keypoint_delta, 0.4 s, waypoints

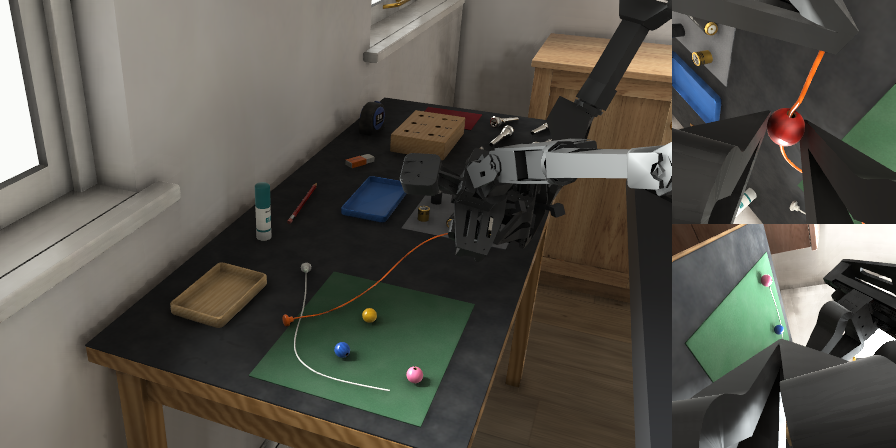R 234 476 886, -59 23 -78, -6 -97 -24, 0. L 182 471 894, -14 77 62, -23 58 -78, 19. Camera 570, 1 46 89, 100 -2 0

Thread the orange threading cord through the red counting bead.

R478479526521533501526536492 L469494491501500497489512483
